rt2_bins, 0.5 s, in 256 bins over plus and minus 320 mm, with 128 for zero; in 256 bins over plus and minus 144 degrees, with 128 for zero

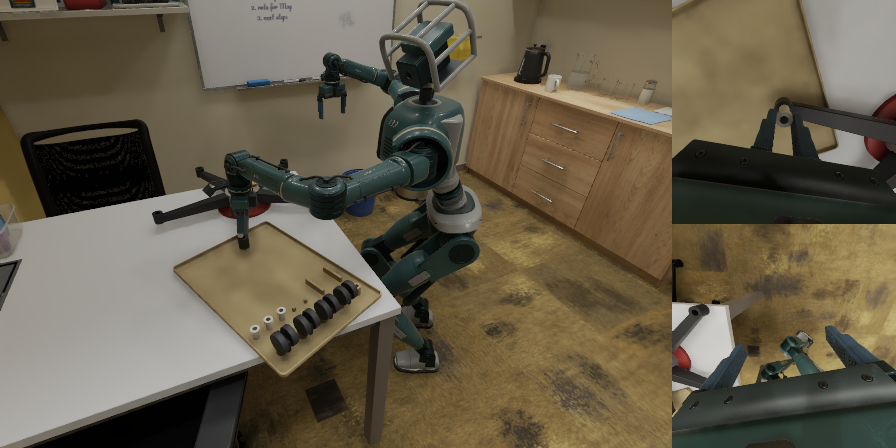R 368 -401 232, 1 0 -100, -70 -72 -1, 110. L 563 300 102, 12 4 -99, 31 -95 0, 22. Base. Camera 168 1187 733, 10 -82 -56, -99 -11 -1

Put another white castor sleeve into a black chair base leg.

0 128 128 128 128 128 128 0 126 127 125 128 127 128 218 128 128 128
